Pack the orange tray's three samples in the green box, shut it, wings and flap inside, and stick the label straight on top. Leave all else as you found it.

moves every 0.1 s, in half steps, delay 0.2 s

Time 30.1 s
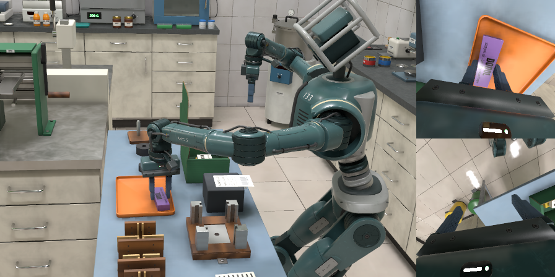C522 R547659750500600499488499401110e591634802 L471701614500600500404500473036e531637570

L500500500500500500496
L500500500500500500505
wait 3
L500484500e502484500
L502464498
L508440498500502500500
L516428494500504500500
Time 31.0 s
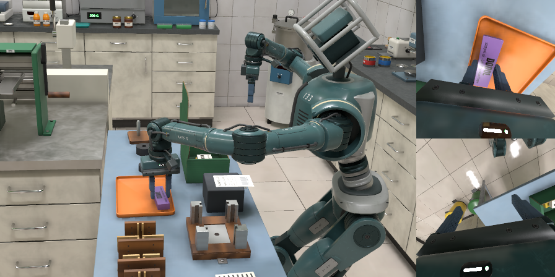C522 R547659750500600499488499401110e591634802 L471698614500600500404500473035e532634570

L534420486500504500500
L556420482500504498500
L576430480500504498500
L588444484500504500500e552480448
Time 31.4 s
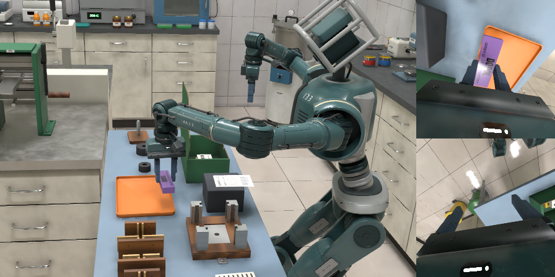C522 R547659750500600499488499401110e591634802 L478681611500600500403500476035e537628564

L594456500500504500500e548484456
L596466518500504498500e536488470
L588476544
L574484568500502498500
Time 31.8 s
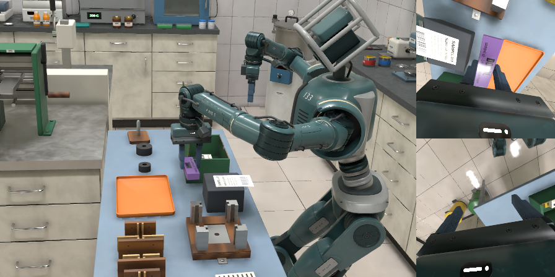C522 R547659750500600499488499401110e591634802 L498671611499600500402499479035e547625555

L554490588500504500500
L534494600500504500500
L518498606e444474570
L508500608500502498500e444474580
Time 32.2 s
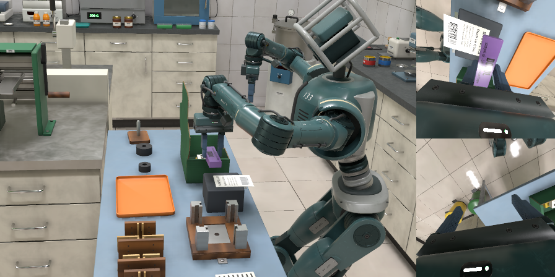C522 R547659750500600499488499401110e591634802 L510668629499600500402499481035e541622561

L500502610500504500500e446478588
L494506608e450486592
L486512606502504500500e456494594
L482518602e462502594
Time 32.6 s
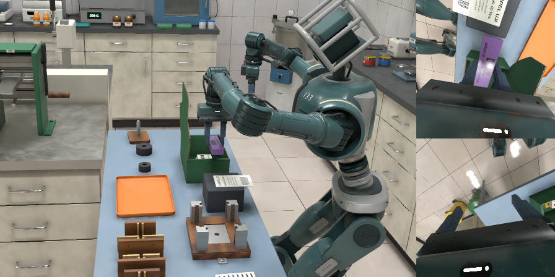C522 R547659750500600499488499401110e591634802 L511669652500600499402500483035e530617580

L478526592500504500500e470508588
L476528580e478510578
L480524558
L486516536502502502500
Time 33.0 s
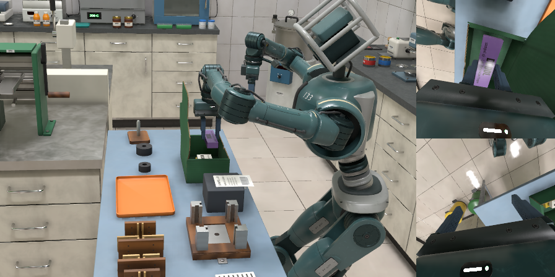C522 R547659750500600499488499401110e591634802 L506674672501600499401501485035e523618599

L492510516
hold
hold
hold
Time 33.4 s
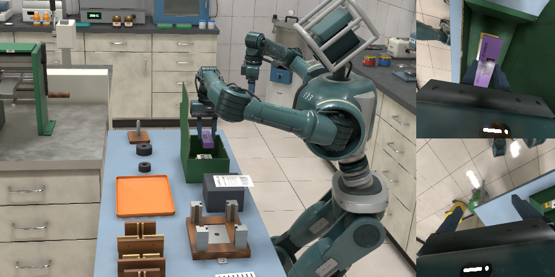C522 R547659750500600499488499401110e591634802 L504676677500600500401500486035e521620604

hold
hold
L500498498
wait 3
L502512500
L502524500
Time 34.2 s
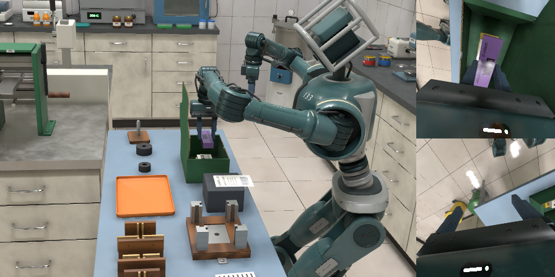C522 R547659750500600499488499401110e591634802 L504676677500600500401500486035e522619604

L500540500
L500546500
L500544500
L500536500
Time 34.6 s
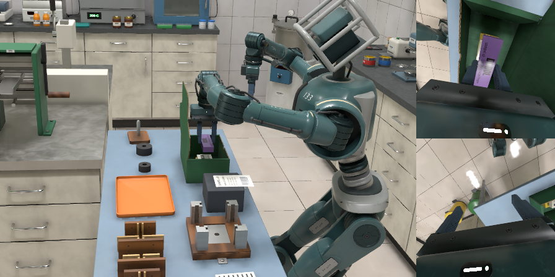C522 R547659750500600499488499401110e591634802 L505683677500600500401500486035e521623604

L500530500
L500522500
L500512500
L500504500500500500512
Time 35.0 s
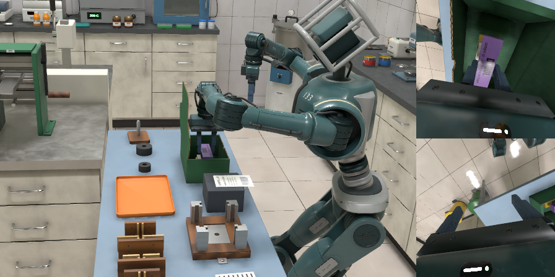C522 R547659750500600499488499401110e591634802 L505690677500600500401500486035e520627604

hold
hold
hold
hold
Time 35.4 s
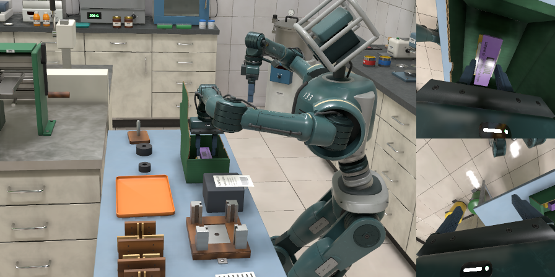C522 R547659750500600499488499401110e591634802 L505691677500600500401500486047e520627604

hold
R500488500 L502482504e502484504
R500472500 L502462508e504474508
R500454500e488480494 L506440518e504468516
R498440500e492460494 L508424530e506464528
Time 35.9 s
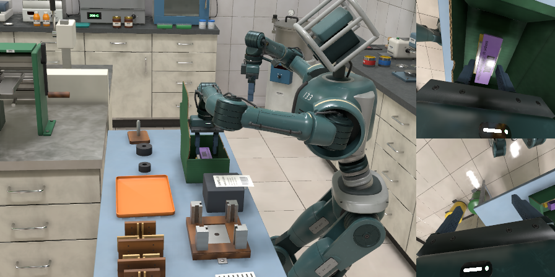C522 R547656750500600499488499401110e590633802 L505687678500600500401500486047e520624604

R498436500e502444492 L512410540e508458540
R500440502e508442490 L514402544e512454546
R500454502e510454492 L514402546e516452550
R500468500e508468494 L514404548e518454554
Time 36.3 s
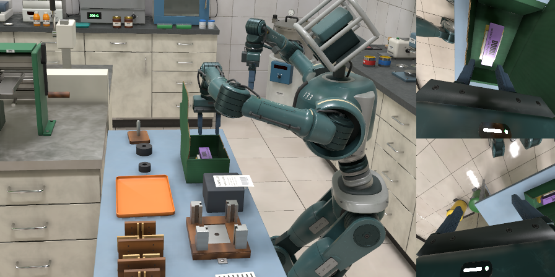C522 R547643750500600499488499401110e590623800 L507669686500600500401500486047e522616612

R500484500e504484496 L514412546e520460552
L512422542e520466552
L508442530e518474538
L504462520
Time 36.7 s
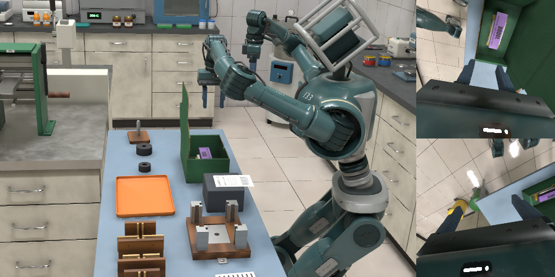C522 R547639750500600499489499401110e591618799 L510649695500600500401500486047e526607623

L502482510
hold
hold
hold
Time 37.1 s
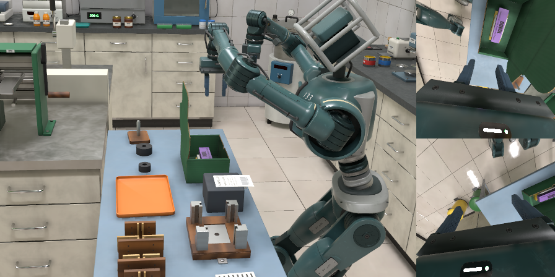C522 R547639750500600499489499401110e591618799 L510644698500600500401500486047e528605627

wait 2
R500494500e500492500 L500492500e500492500
R500482500e500480500 L500480500e500480500
R500468500e500468500 L500468500e500468500
R500458500e498460500 L500458500e500460500
R500448500e498452498 L500448500e502454502
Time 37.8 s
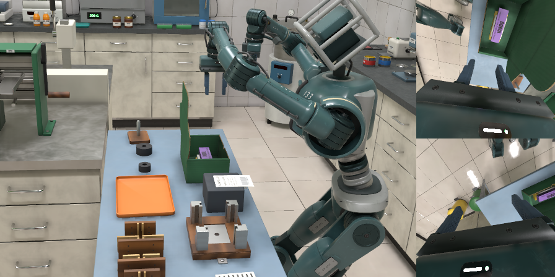C522 R547636750500600499489499401110e591615799 L510641698500600500401500486047e528601627

R500450500e498454498 L500450500e502454502
R500452500e498456498 L500454500e502456500
R500460500e498460500 L500462500e500460500
R500462500e500460500 L500462500e498460500
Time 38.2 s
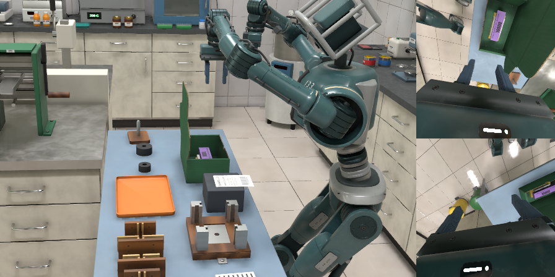C522 R547625750500600499489499401110e591605799 L510631698500600500401500486047e528591627

R500458500e500456500 L500456500e500458500
R500456500e500456500 L500456498e500458500
R500458500e500458500 L500458500e500458500
R500460500e500458500 L500460500e500458500
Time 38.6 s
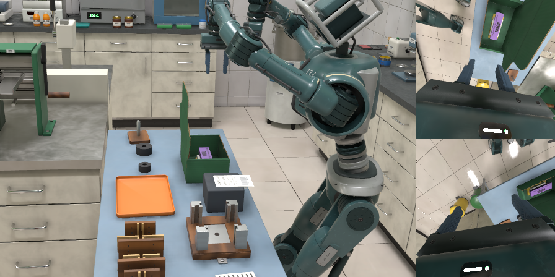C522 R547616750500600499489499401110e591596799 L510621698500600500401500486047e528582627

R500460500e500460500 L500460500e500460500
R500462500e500462500 L500462500e500462500
R500464500e500462500 L500464500e500462500
R500466500e500462500 L500466500e498462498
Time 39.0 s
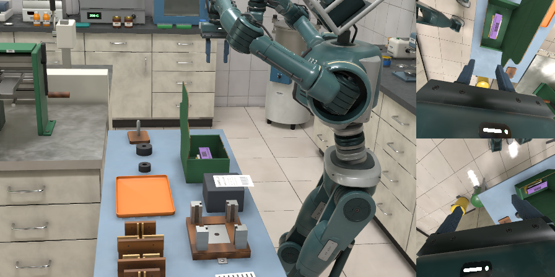C522 R547607750500600499489499401110e591587799 L510613698500600500401500486047e528573627

R500474500e502466502 L500474500e496466498
R500488500e502480502 L500488500e498482498
hold
hold
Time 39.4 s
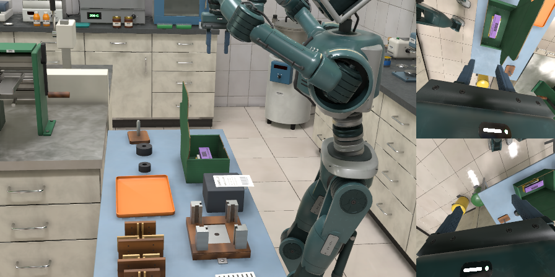C522 R547601750500600499489499401110e591580800 L510606698500600500401500486047e528566627

hold
hold
hold
B499498504
B497493512
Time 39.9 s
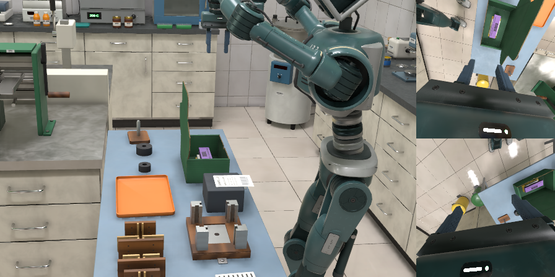C522 R547601750500600499489499401110e591580799 L510606698500600500401500486047e528567627

B495486523
B493479533
B492474542
B491470549
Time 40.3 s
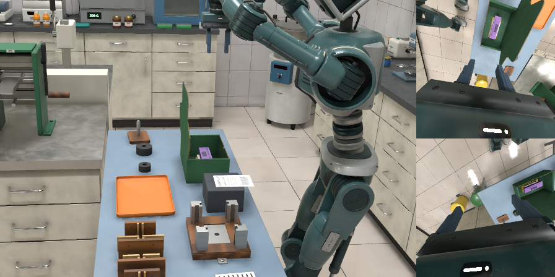C522 R545601750500600499493499400110e586580803 L511606697500600500402500481047e533567626

B489467555
B489465557
B489465557
B489465557
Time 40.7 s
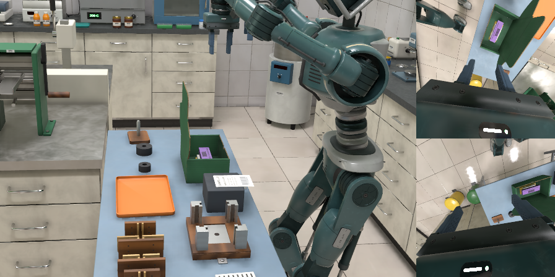C522 R538601751500600499509499400110e570580810 L513606693500600500406500466047e547567627

B490468553
B491471547
B492476539
B494482531
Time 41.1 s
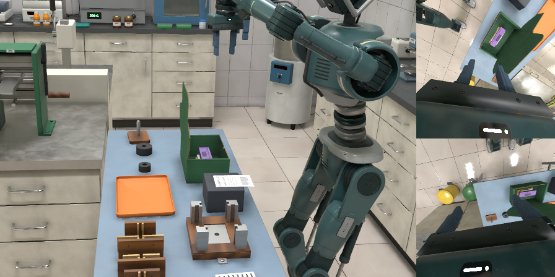C522 R532601752501600499525499403110e554580815 L516606691500600500413500451047e560567631

B496488520
B498495509
hold
hold
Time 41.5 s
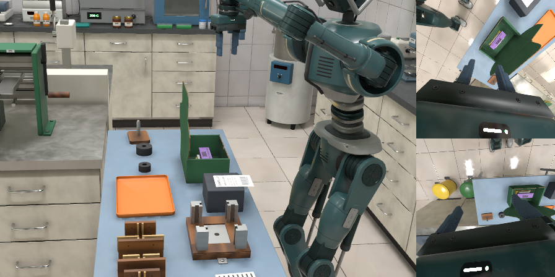C522 R528601752501600499533499405110e547580816 L518606689500600500417500444047e565567633

hold
hold
R492510496498508500460 L496506492502502500496
R482520488496518500460 L494512482506504500500
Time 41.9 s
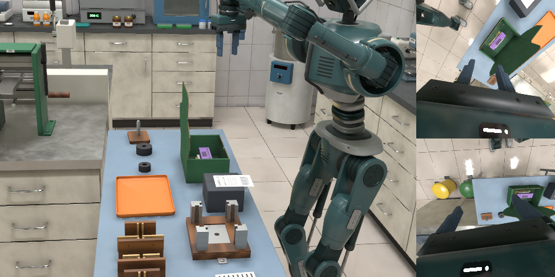C522 R528601751501600499533499405110e547580816 L518606689500600500417500445047e565567632

R474530480494528498460 L490516472508504502496
R468536476494534498460 L488520468510506502496
R466540476494536498460 L486526462510508502496
R466540476494534498460 L484528456512508502496
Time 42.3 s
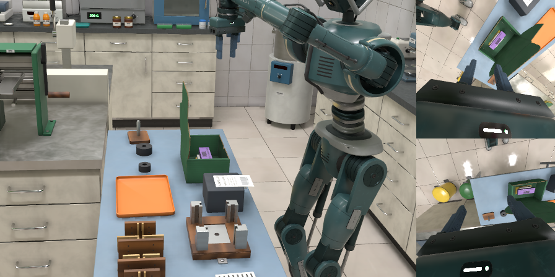C522 R524605749501600496517496402083e546582815 L516609685499600504415501447039e565570626

R466540476494534498460 L482532450512508502496
R466538476494536496500 L482536448514508502496
R468538476492536496500 L482538448514508502497
R468540478492536496500e492502492 L480538446514508504500e516530454
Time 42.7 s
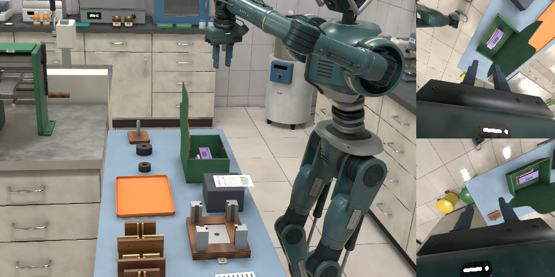C522 R517614743502600492491492401047e543584813 L513616675498599513412504452031e567577615

R468538478494534496500 L478536448514508504500
R466536476494534496500 L480536448514508504500
R466538476494534494500 L478538448514510504500
R468538476494534494500 L476538448514510506500
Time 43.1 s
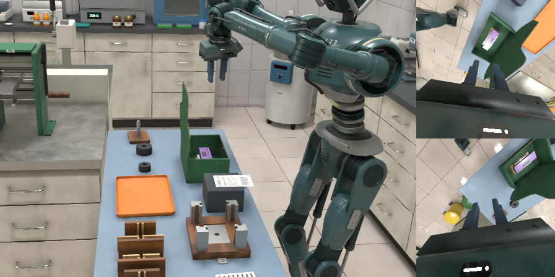C522 R509622738503599486464488407030e540585811 L509624664497597524409507459030e570585606

R466538476494536494500 L478538450514510506500
R466538476494534494500 L478536452516510506500
R468538478494534494500 L476538452518510506500
R468538476494534494500 L474540450518510506500
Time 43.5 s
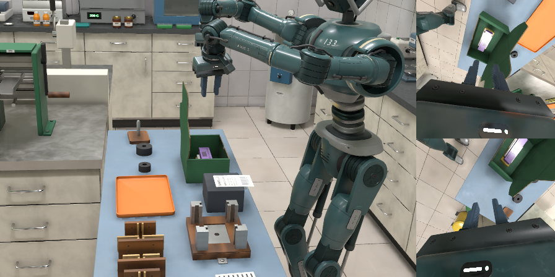C522 R502631733503598481441487421030e537587807 L504632653495594534406507466030e573593600

R466538476494536492500 L474540452518510508500
R466538476494534492500 L476540454518510508500
R466538476494534492500e484506480 L476540456518510508500
R468540476494534490500e482506476 L476542458516510510500
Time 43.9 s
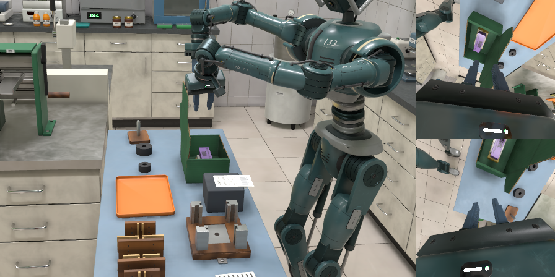C522 R495639728504597476421488439030e533589803 L499641642494588547403506475030e575602597

R466538476494534490500 L480542464516510510500
R466538478494534490500 L484542470514508508500
R466538478494534490500 L488538476512506506500
R468536478494532490500 L492532480508504506500
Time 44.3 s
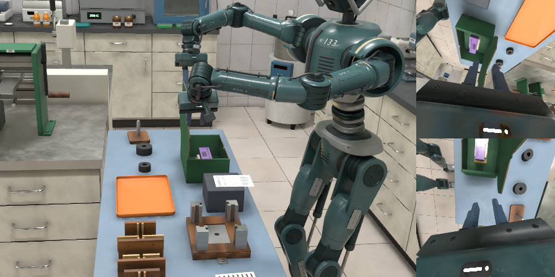C522 R487647722504596471408493462030e529591798 L494650633492581558402503483030e573609599

R474530480494526492500 L494526486506502504500
R480522486496520494500 L496520490506502504500
R490510492498512496500 L498512494
R498504498
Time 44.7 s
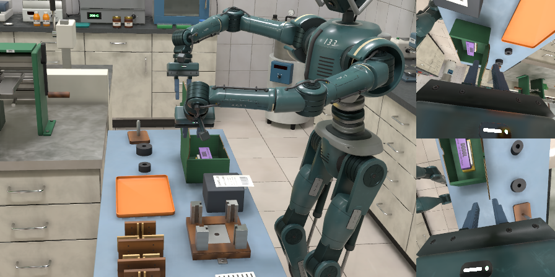C522 R481655718505594466401499483030e526595793 L493657629491577563401501486030e572613601

hold
hold
R502510494 L498512508
R504522486 L498524514
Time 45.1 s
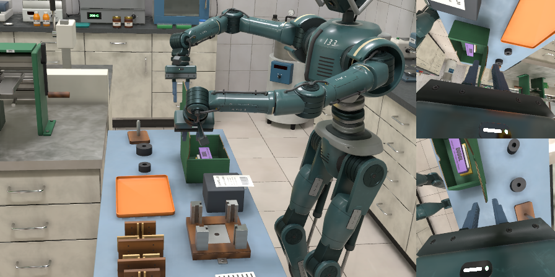C522 R480656717505594466401500487030e526595793 L493658629491576564401500486030e572613601

R504534484500498500500 L496534522e498508506
R502540484 L496536526
R502536488 L496530524
R502526490 L498524520
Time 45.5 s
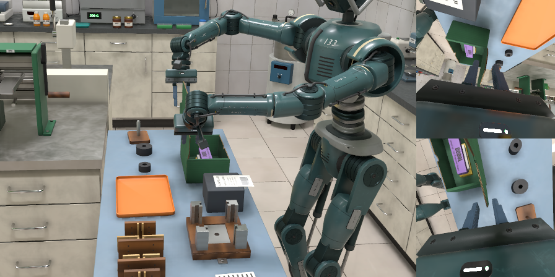C522 R481661715505594466401500486030e524598790 L492663632491577564401500486030e572615603

R502514494 L500512510
L500504504
hold
R500500500500500500470 L500500500500500500470
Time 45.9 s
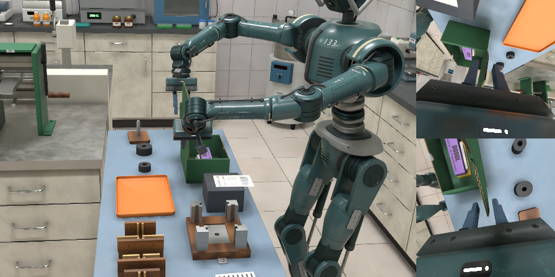C522 R481666713505594466401500486030e524599789 L492667636491576564401500486030e571617604

hold
hold
hold
hold
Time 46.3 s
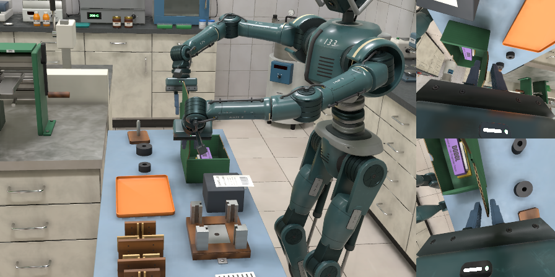C522 R481666713505594466401500486012e524599789 L492667636491576564401500486016e571617604

hold
hold
hold
R506500500500510500500 L504500500500490498500
R510500500500520500500e508486514 L510502502498480498500
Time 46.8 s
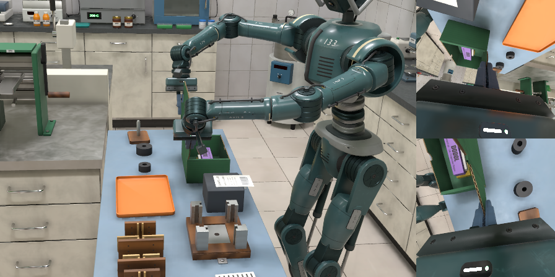C522 R481666713505594466401500486002e524599789 L492667636491576564401500486002e571617604

R516500500500528502500 L516502504498470500500
R518500498500534500500 L518502506498464498500
R520500496500538500500 L518502508500462498500
R520500496500538500500 L518504508500464498500
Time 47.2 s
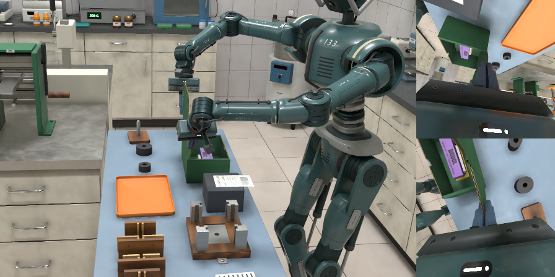C522 R483666713499594466400500503002e525597792 L494667636480577561405499469002e581618594

R520500494500538500500 L518504510500462498500
R518498492500538500500 L516504510498462496500
R518498490500538500500 L516506512498462496500e528478478
R518498488498538500500 L514506512498462496500
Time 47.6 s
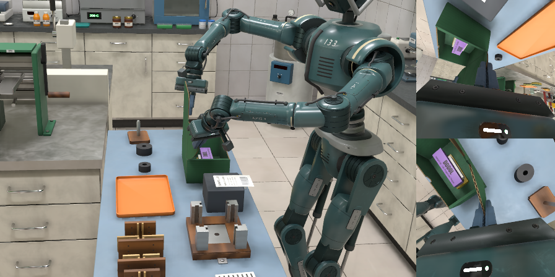C522 R488666712489594467405500531002e527594795 L498667638463576553417499444002e590617586

R518498488498536500500 L514506512498462496500
R516498486500536500500 L512508512498462496500
R514498484500538500500 L510508512498462498500
R514498484500538500500e492486480 L510508514498462496500
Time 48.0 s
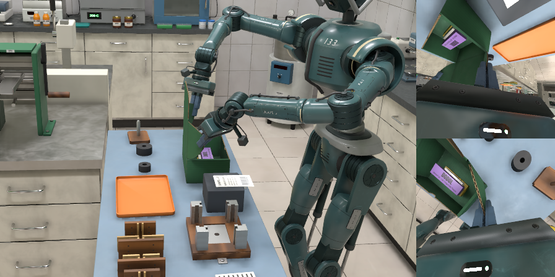C522 R492666711481594472417500556002e526592793 L501666641450576541436500423003e594613583

R512500484498538498500e490488474 L508508514498462496500
R512500482498538498500 L508508516496460496500
R510500482500536500500 L506510516498460498500
R510500480500536500500 L506510514498460500500
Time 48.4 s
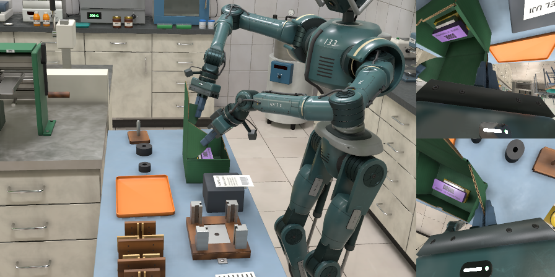C522 R495666708473594478437500578002e524590788 L503666645440576526460500408003e593613584

R510500480498538502500 L504510514498462500500
R510502480498538502500 L504510516498462500500
R510502480498536504500e488498458 L504512516498462504500
R512504480496536506500e490496460 L504514516498462506500
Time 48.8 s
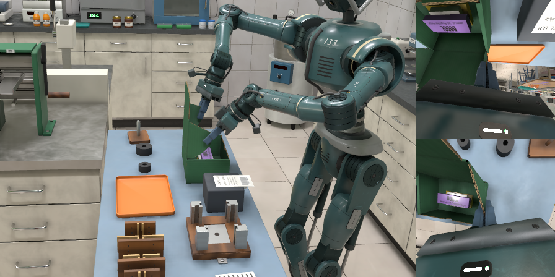C522 R497666704466593486461499592002e521590781 L505666649434574509487500401003e588618588

R514506482494532512500 L504516516498466512500
R514510484494528516500 L506520514498468518500
R516516490492520524500 L510526508496478524500
R518522494492512530500 L512532504494486530500
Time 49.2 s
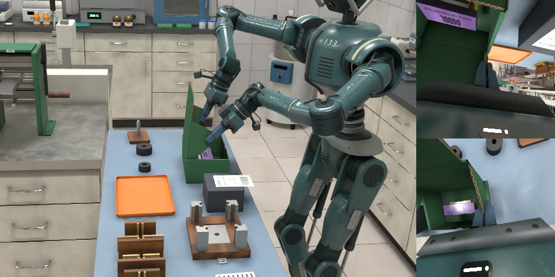C522 R499668701455589494486500599002e519591772 L506668653428568491514501401003e583625594

R518522498492504532500 L512534500492492534500
R516522500494498534500e494530470 L510534496492498534500
R514522502496492532500e496528470 L510534490488504532500
R512520504498486528500e498524478 L508532486484510528500
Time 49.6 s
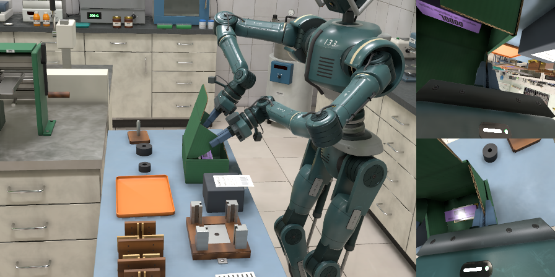C522 R503673700435576495494502600002e518597765 L509672655414548484521505402003e587635596

R510514508502484520500 L506526486484512518500
R508508508504484512500 L502518486486510510500
R504502506502486506500 L500514488488506502500
hold
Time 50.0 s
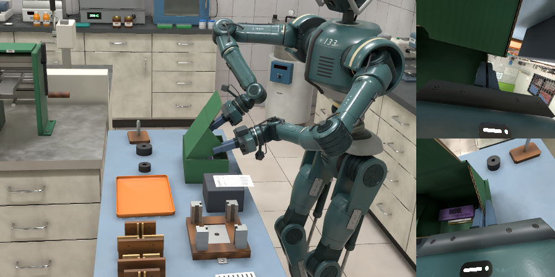C522 R504677701422561490487498599003e517601761 L512676654405530490511501401003e592637593

R504498502500494500500
R504498500 L494510490496494498500
hold
R500500500500500500500
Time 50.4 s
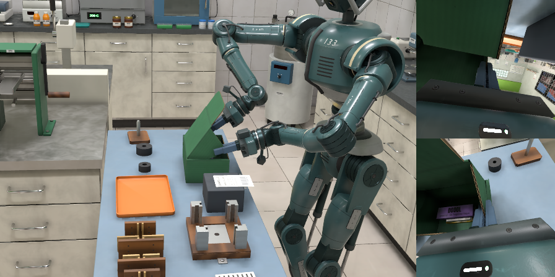C522 R504677702421560489484497599003e517601761 L512677654405529493507499400003e593637593

hold
hold
hold
R500500500500500500500
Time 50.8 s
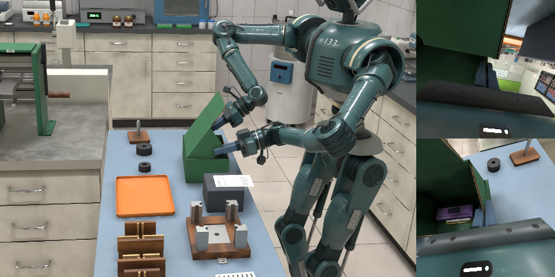C522 R504677702420560490486497599003e517602760 L512677654404529492507499400003e593637593

hold
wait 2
R500500500500500500500
hold
hold
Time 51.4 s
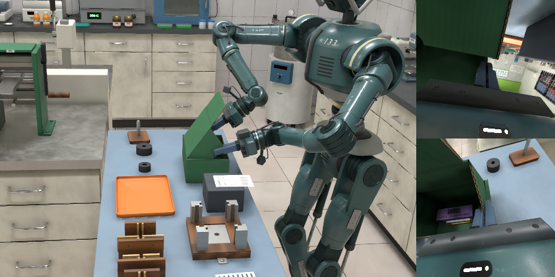C522 R504677702420559491487497599002e517602760 L512677654404528492508499400003e593637593

hold
hold
R500500500500498500514
hold
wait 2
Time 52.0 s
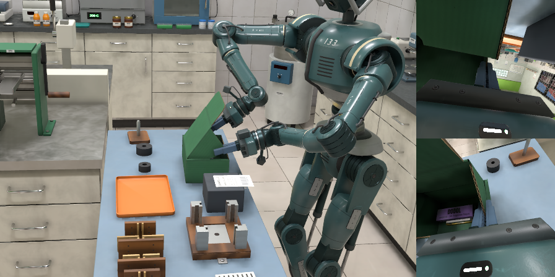C522 R504677702420559491487497599014e517602760 L512677654404528492508498400003e593637593

hold
hold
R514490502
R530476506
R546464508
